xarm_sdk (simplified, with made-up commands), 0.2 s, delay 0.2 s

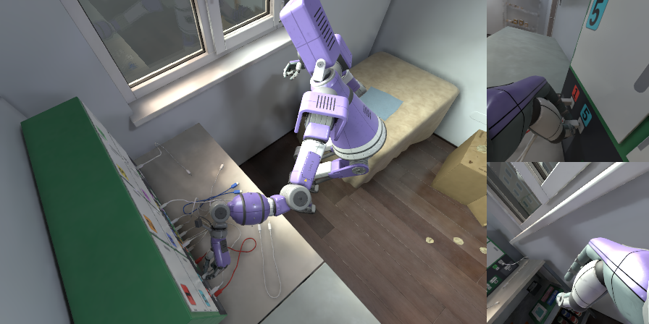R 276 -282 127, 23 91 -36, 97 -24 0, 13, tips 15 27 124, 15 66 125, 6 44 74, -10 41 66. L 354 814 123, 41 64 -65, 83 -55 -2, 0, tips 13 -38 124, 16 -59 125, 7 -45 63, -10 -43 56. Base. Camera 135 865 1006, 22 -50 -84, -95 -29 -7
right.set_servo_cartesian([276.5, -282.4, 127.3, -179.8, -69.2, 75.9])
right.set_gripper_position(112)
right.move_thumb(15.0, 27.3, 124.4)
right.move_index(15.0, 66.2, 125.0)
right.move_middle(6.1, 43.7, 74.5)
right.move_ring(-10.4, 40.6, 66.1)
left.set_servo_cartesian([354.0, 813.7, 123.2, -178.7, -49.4, 55.5])
left.set_gripper_position(0)
left.move_thumb(13.3, -38.4, 123.9)
left.move_index(15.9, -58.9, 125.3)
left.move_middle(6.9, -45.0, 63.2)
left.move_ring(-10.1, -42.9, 55.6)
base.move(0.0, 0.0, 0.0)

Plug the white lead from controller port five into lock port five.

right.set_servo_cartesian([277.6, -281.8, 127.2, -179.7, -69.1, 75.8])
right.set_gripper_position(107)
right.move_thumb(14.8, 27.1, 123.8)
right.move_index(15.1, 66.6, 125.1)
right.move_middle(5.7, 43.1, 74.1)
right.move_ring(-10.4, 40.6, 66.2)
left.set_servo_cartesian([360.5, 817.7, 120.8, -178.7, -49.4, 54.8])
left.move_thumb(20.3, -69.6, 108.8)
left.move_index(21.8, -27.2, 108.6)
left.move_middle(6.8, -45.0, 63.0)
left.move_ring(-10.1, -43.1, 55.9)
base.move(0.1, 0.1, 0.0)
